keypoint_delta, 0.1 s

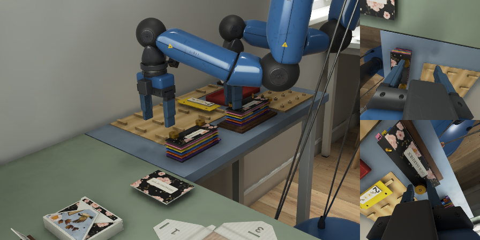R 137 432 1171, 0 100 0, 38 0 -92, 34. L -80 404 1007, 0 100 0, -71 0 70, 75. Base. Camera 504, -2 38 93, 100 6 0

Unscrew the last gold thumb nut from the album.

R500499500513501469487501532 B500500500
